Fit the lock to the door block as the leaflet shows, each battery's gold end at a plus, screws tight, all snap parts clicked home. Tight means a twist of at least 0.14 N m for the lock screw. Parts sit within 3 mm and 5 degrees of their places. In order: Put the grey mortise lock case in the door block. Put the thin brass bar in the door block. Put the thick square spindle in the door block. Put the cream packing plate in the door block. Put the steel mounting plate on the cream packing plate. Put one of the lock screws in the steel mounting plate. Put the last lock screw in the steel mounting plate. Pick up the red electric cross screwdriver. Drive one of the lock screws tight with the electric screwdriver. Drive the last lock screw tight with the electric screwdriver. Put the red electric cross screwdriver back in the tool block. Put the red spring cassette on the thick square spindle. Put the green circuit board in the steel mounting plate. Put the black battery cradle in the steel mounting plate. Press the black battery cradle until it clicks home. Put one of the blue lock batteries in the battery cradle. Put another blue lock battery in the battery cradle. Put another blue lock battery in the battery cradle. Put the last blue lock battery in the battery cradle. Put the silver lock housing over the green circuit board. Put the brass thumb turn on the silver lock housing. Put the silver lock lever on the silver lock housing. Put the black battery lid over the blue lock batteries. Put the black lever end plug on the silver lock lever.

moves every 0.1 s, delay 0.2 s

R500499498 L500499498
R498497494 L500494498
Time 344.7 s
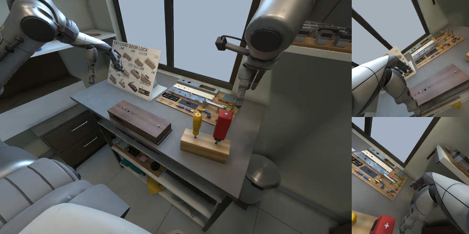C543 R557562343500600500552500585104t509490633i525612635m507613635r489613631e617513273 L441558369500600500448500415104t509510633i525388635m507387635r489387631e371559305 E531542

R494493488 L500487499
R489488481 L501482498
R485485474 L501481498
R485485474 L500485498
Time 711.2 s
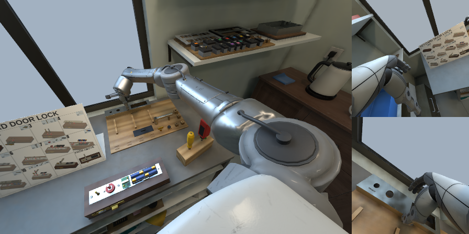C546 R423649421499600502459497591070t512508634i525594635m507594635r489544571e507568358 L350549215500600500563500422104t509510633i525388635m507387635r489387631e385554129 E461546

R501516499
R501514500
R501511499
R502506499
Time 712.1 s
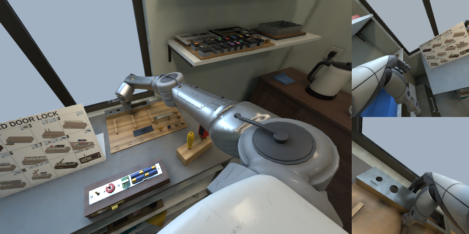C546 R423658421499600503459497591070t512508634i525594635m507594635r489544571e503574354 L350549215500600500563500422104t509510633i525388635m507387635r489387631e385554129 E461546

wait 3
Rt501504500i500496500m500496500
Rt501507500i500493500m500493500
Rt502510500i500490500m500490500
Rt502511500i500489500m500490500
Rt500503500i500499500m500499500
Rt501521497i499492499m500492498r500500498
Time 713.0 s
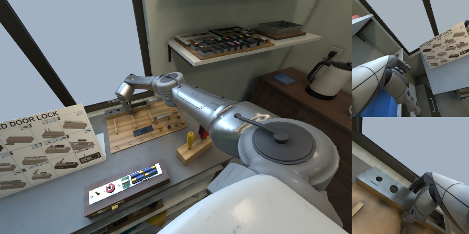C546 R423658421499600503459497591054t513515634i525585635m507585636r489544571e503574355 L350549215500600500563500422104t509510633i525388635m507387635r489387631e385554129 E461546

Rt503539490i498483497m500484495r500500497
Rt505547484i498477495m499478492r500500497
Rt504545485r500500497
Rt505548482i498472493m499474491r500500497
Rt505548482r500500497
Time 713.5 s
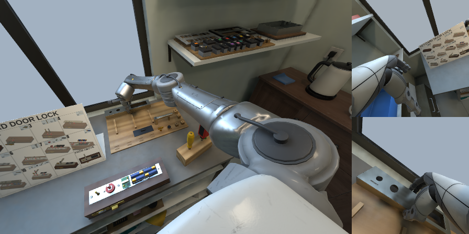C546 R423658420499600502459497591051t513518634i525585635m506585635r489544567e503574354 L350549215500600500563500422104t509510633i525388635m507387635r489387631e385554129 E461546

Rt505547483i498473494m500475492r500501497
Rt504544485i498475495m499476493r500501497
R502495498t503539488i498477496m499479494r500501497
R502488498t503536490i498479496m499480495
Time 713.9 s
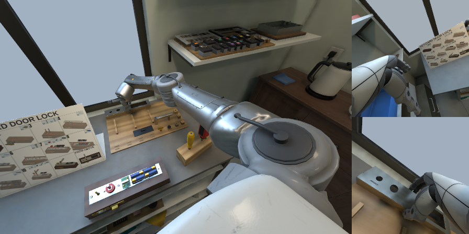C546 R423658421499600502459497591050t513518634i525585635m507585635r489545563e503574354 L350549215500600500563500422104t509510633i525388635m507387635r489387631e385554129 E461546

R505481493t502534491i499481496m500482495r500501498
R513476483500500500500t502532492i499482497m500483496
R520473471t502530493i499483497m499484496r500501499
R525472461t502530493i498484497
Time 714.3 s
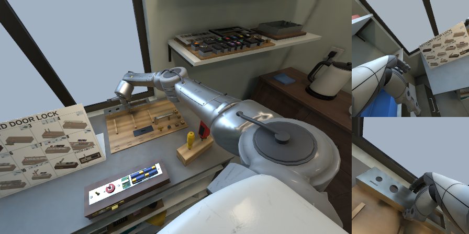C546 R425652417499600503459497591051t513517634i526584636m507585635r489546561e510567359 L350549215500600500563500422104t509510633i525388635m507387635r489387631e385554128 E461546

R526474454t502531493
R525477451t503534491i498482497m499483495
R523479450t503538489i499480496m500481494
R522482449t503539488
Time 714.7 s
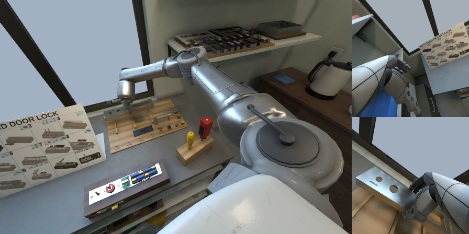C546 R435642399498600504459496591051t513517634i525584635m506584635r489546560e525553365 L350549215500600500563500422104t509510633i525388635m507387635r489387631e385554129 E461546

R521484448t504541488i498479496m499480494
R521485447t504541488
R520486447t503540488
R519488446t503539488
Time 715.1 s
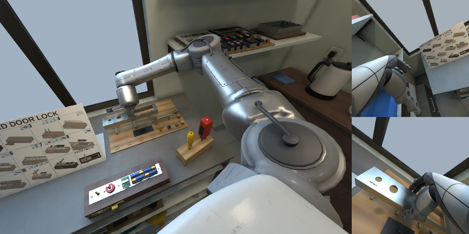C546 R443635378498600504459496591051t513517634i525584635m507584635r489546560e533546367 L350549215500600500563500422104t509510633i525388635m507387635r489387631e385554129 E461546

R518489446t503538489i499480496m500481495
R517490445t503537489m500482495
R517491444t503537490i499481496
R516492444t503536490
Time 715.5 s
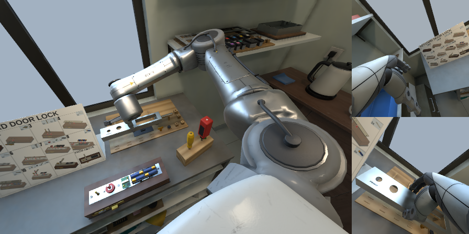C546 R450630355498600503459496591051t513517634i526584635m507584635r489546560e532544367 L350549215500600500563500422104t509510633i525388635m507387635r489387631e385553129 E461546

R515493444t503536490
R514494444t503535490
R514495443t503535490i498482496m499483495
R513496443t503535491i498482497
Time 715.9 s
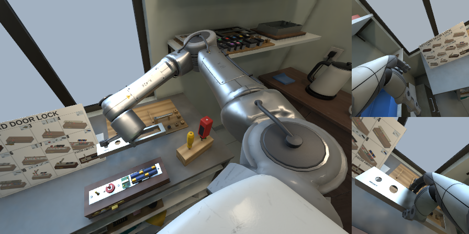C546 R457628332498600503459496591051t513517634i526584635m507584635r489546560e523545365 L350549215500600500563500422104t509510633i525388635m507387635r489387631e385553129 E461546

R511497442t503536490e448510483
R508498442t503536490e436498473
R502501445t503536490e429485463
R493504450t503536490e430480455
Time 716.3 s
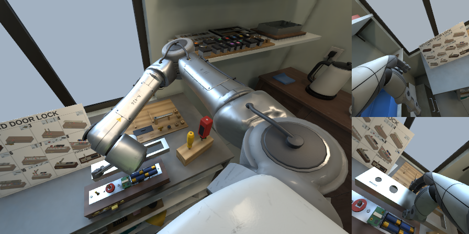C546 R461626308498600503459497591051t513517634i526584636m507584635r489546560e502548358 L350549215500600500563500422104t509510633i525388635m507387635r489387631e385553129 E461546

R486506468t503536490e452484464
R483506494t503536490e484488487
R487506509t503535490
R494507509t503535490
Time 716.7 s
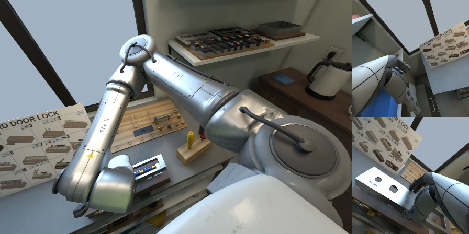C546 R456629296499600503459497591051t513517634i526584636m507584635r489546560e483542346 L350550216501600500563500422104t509510633i525388635m507387635r489387631e385553130 E461546

R499505503t503535490
R500502499t503535490
Rt503535490
Rt503536490
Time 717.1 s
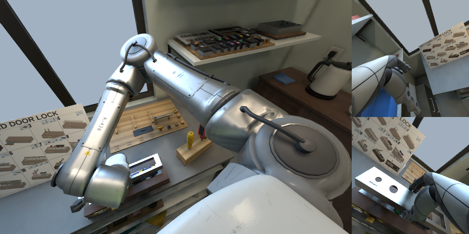C546 R454632298499600502459497591051t513517634i526584636m507584635r489546560e483543346 L350549216500600500563500422104t509510633i525388635m507387635r489387631e385553129 E461546

Rt503536490
Rt503536490
Rt503536490
R502499501t503535490
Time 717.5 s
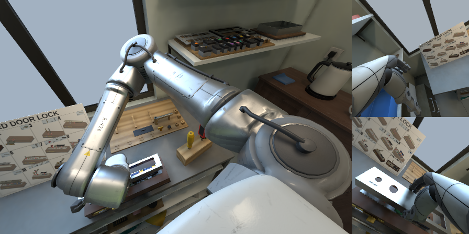C546 R454632298499600502459497591051t513517634i526584636m507584635r489546560e483543346 L350549216500600500563500422104t509510633i525388635m507387635r489387631e385553129 E461546

Rt503535490
Rt504535490
Rt504536490
Rt504536490
R501499500t504536490
R500501499501501501500t504536490
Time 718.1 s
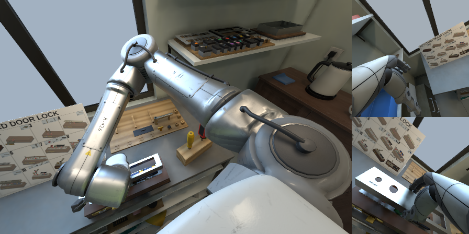C546 R454632298499600502459497591051t513517634i526584636m507584635r489546560e484543346 L350549216500600500563500422104t509510633i525388635m507387635r489387631e385553129 E461546

R499504499502501501500t504535490
R500509497504501501500t504535490e484501486
R500513496506500501500t504535490e477500479
R501515496506500501500t504536490i498481496e478503479
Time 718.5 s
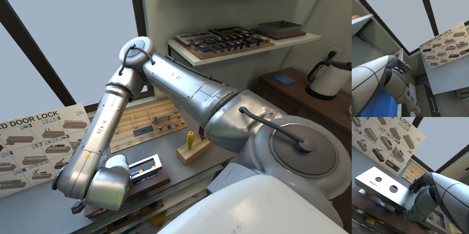C546 R453634298498600505460494592051t513517634i526584636m507584635r489546560e480544343 L350549216500600500563500422104t509510633i525388635m507387635r489387631e385553129 E461546

R501514497505500501500t504536490e481505480
R502512498t504536490e485501483
R502508499t504536490e490498488
R501504500t504536490
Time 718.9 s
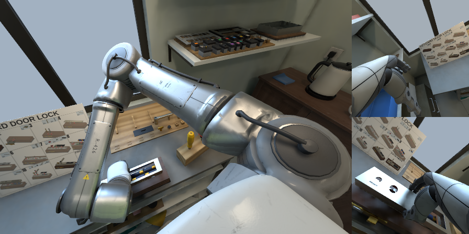C546 R453641297497599512460487591051t513517634i526584635m507584635r489546560e473545335 L350549216500600500563500422104t509510633i525388635m507387635r489387631e385553129 E461546

R502502500t504536490
R502500502t504536490
R503499503t504536490
R503499504t504536490
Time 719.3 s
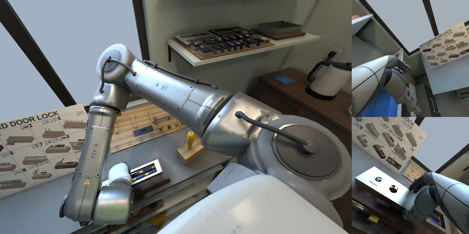C546 R453643297497599512460488591051t513517634i526584635m507584635r489546560e472545334 L350549216500600500563500422104t509510633i525388635m507387635r489387631e385553129 E461546

R503499504t504536490
R503500503500500501500t504536490
R504500502500500502500t504536490
R504501503500500502500t504536490
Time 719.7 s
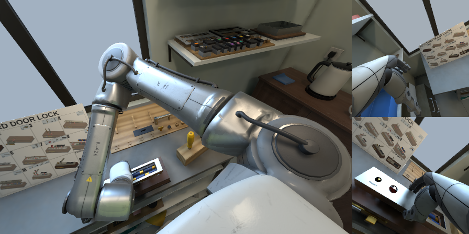C546 R454643299496599512460488591051t513517634i526584635m507584635r489546560e473545336 L350550216500600500563500422104t509510633i525388635m507387635r489387631e385553129 E461546

R503502503499500502500t504536490
R502501504497500500500t505537490
R501501504495500498500t505537490
R501501503494500497500t505537490
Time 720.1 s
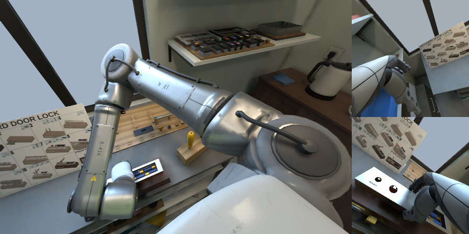C546 R454644299495599509460490591051t513517634i526583635m507584635r489546560e474545337 L350550216500600500563500422104t509510633i525388635m507387635r489387631e385553130 E461546

R500501502495500498500t505537490m499483495
R501500500497500499500t505538489m499482495
R501498499t505538489
Rt505538489
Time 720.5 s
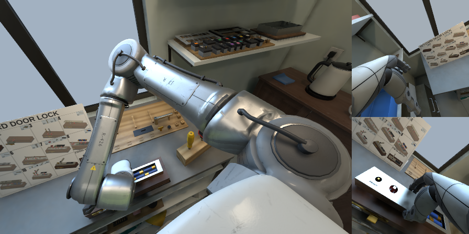C546 R453645299498600502460498592051t513517634i526584635m507584635r489546560e477544340 L350549216500600500563500422104t509510633i525388635m507387635r489387631e385553129 E461546

Rt505538489
Rt505538489
Rt505538490
Rt505538490
Rt505538489
R501499499t505537490m499483495
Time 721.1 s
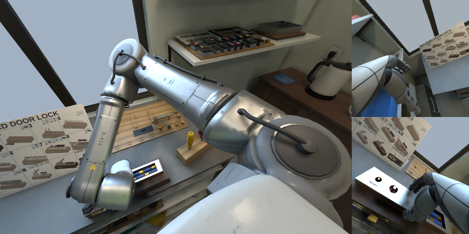C546 R453645299498600502460498592051t513517634i526584635m507584635r489546560e477544340 L350549216500600500563500422104t509510633i525388635m507387635r489387631e385553129 E461546

Rt505537490
Rt505537490
R501498499t505537490
Rt505537490
Rt505537490
R501501499t505537490
R501506499t505537490
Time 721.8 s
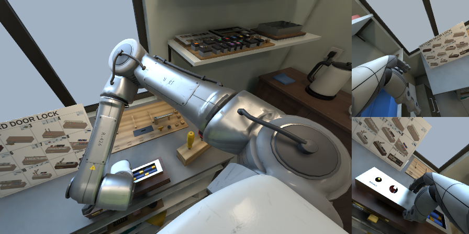C546 R453645298498600502460498592051t513517634i526584635m507584635r489546560e477544340 L350549216500600500563500422104t509510633i525388635m507387635r489387631e385553129 E461546

R501510499t505537490
R501512499t505538489i498481496
R501513500t504541488i498479496m499480494
Rt505544486i498477495m499478494
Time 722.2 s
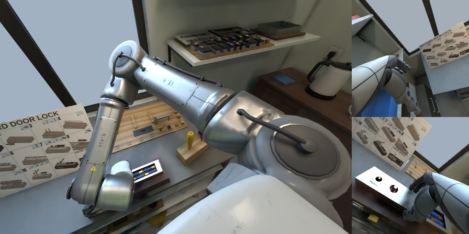C546 R453646299498600502460497592051t513517634i526584635m507584635r489546560e476545341 L350550216500600500563500422104t509510633i525388635m507387635r489387631e384553130 E461546

R501507499t505546485i498476495m499477494
R501500499t505547484
R501496499t505547484
Rt505546484
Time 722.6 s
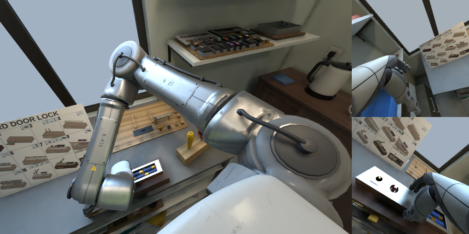C546 R453646299498600502460497592051t513517634i525584635m506584635r489546560e477545340 L350550216500600500563500422104t509510633i525388635m507387635r489387631e385553129 E461546

R501497499t505544486i498478495m500479494
Rt504541488i498480496m500481495
Rt504539489i498481496m500482495
R501498499t504537490i499482497m499482495
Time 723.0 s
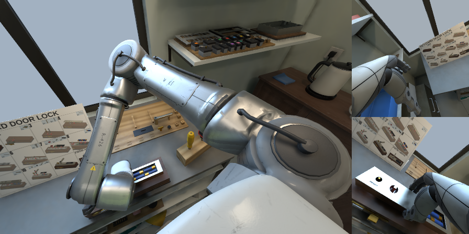C546 R453646299498600502460498592051t513517634i525584635m507584635r489546560e477545340 L350549216500600500563500422104t509510633i525388635m507387635r489387631e385553129 E461546

Rt504537490
Rt504538490
Rt504537490
R501499500t502523495i499489498m500489497
Rt500504500i500498500m500498500
Rt500499500i500501500m500501500
hold
Rt500500499i500501500m500501500
Ri500501500
Rt500497500i500504500m500504500
Rt499493500i500507500m500508500r500498504
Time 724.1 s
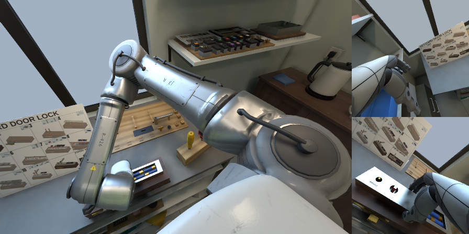C546 R453646299498600502460498592056t513514633i526586636m507586635r489546560e477545340 L350549216500600500563500422104t509510633i525388635m507387635r489387631e385553129 E461546

Rt499493500i500508500m500509500r500499506
Rt499496500i500504500m500505500r500499507
Rt500500501i500501500m500501500r500499506
Rt500501500i500499500m500498500r500499505
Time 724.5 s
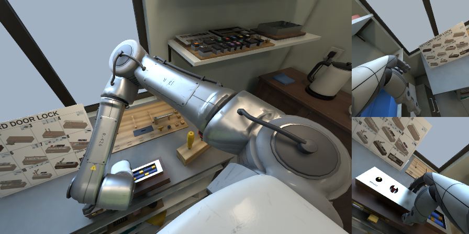C546 R453646299498600502460498592071t512507633i526594636m507595635r489545566e477545340 L350549216500600500563500422104t509510633i525388635m507387635r489387631e385553129 E461546

R502497499t500502500
R501491499
R500485500m500499500
R500482500
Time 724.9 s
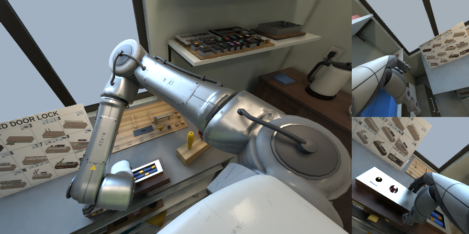C546 R453644298498600502460498592068t512509634i526593636m507593635r489544571e477543340 L350549216500600500563500422104t509510633i525388635m507387635r489387631e385553129 E461546

R502483500
R502490500
hold
hold
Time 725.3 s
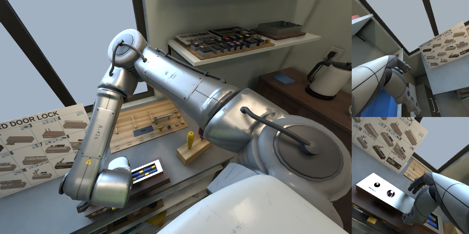C546 R453638299498600502460498592068t512509634i526593636m507593635r489544571e478538341 L350549216500600500563500422104t509510633i525388635m507387635r489387631e385553129 E461546

R503496505t500503500i500498500m500497500
R505493511t501506500i500495500m500494500
R510493522t501509500i500491500m500491500
R514496532t502511500i500490500m500490500
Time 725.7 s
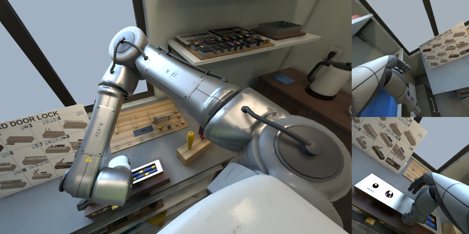C546 R454637301498600502460498592063t512512634i526591636m507590635r489544571e481536343 L350550216500600500563500422104t509510633i525388635m507387635r489387631e385553129 E461546

R517498542501499500500t502510500i500489500m500489500
R519499549t502509500i500489500m500489500
R521500551t501509501i500489500m500489500
R521501551501500500500t501509501i500494500m500495500
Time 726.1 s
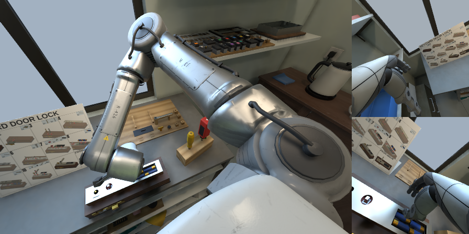C546 R460636318498600502459497591037t514524634i526577636m507576635r489544571e496530353 L350549216500600500563500422104t509510633i525388635m507387635r489387631e385553129 E461546

R521502551t500503500i500494500m500495500
R521503552t501503500
R521504552501500500500t500504499i499497499m500498499e544489511
R521505552t501512497i499495498m500496498r500500498e541491508
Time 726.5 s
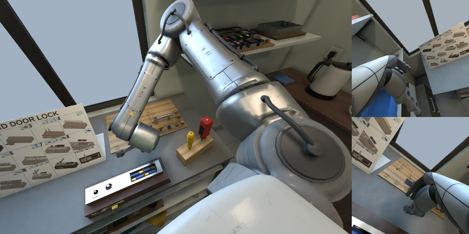C546 R468637339498600503459497591022t515531634i526569636m507569636r489544571e516525361 L350549216500600500563500422104t509510633i525388635m507387635r489387631e385553129 E461546

R520505551501499501500t500501500i500499500m500499500r500500501e539494506
R520506550i500501501m500500501r500500501e537498505
R520508549501500500500e540507506
R519509546501500500500i500501500e537512505
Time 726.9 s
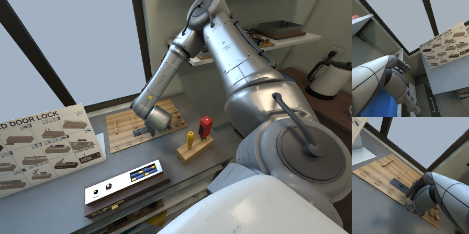C546 R476640361498600503458496591015t516535634i525567635m507567635r489544571e533522364 L350549215500600500563500422104t509510633i525388635m507387635r489387631e385553129 E461546

R516510537e529514504
R511510525501500501500e522516504
R506510512
R502510504
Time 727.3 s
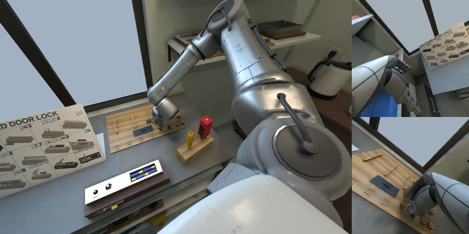C546 R482645377498600504458496591018t516533634i525568635m507567635r489544571e547527365 L350549215500600500563500422104t509510633i525388635m507387635r489387631e385554129 E461546

hold
R500501499
hold
hold
